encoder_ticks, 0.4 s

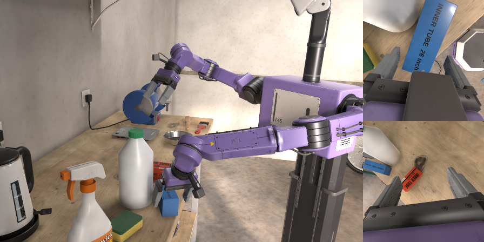R joints 151 79 50 117 65 84 6, 530 -347 288, 61 6 -79, 11 -99 1, 94. L joints 89 2 74 38 -34 -79 -48, 647 -22 45, 0 -41 -91, -99 14 -6, 94. Torso joints 790. Camera 1122 706 547, -55 -79 -28, -83 56 4
3768,2943,2617,3374,2785,3004,2120,94,3058,2072,2893,2479,1659,1152,1497,94,790

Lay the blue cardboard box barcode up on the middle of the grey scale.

3768,2943,2617,3374,2785,3003,2119,94,3031,2036,2889,2424,1683,1117,1501,94,790
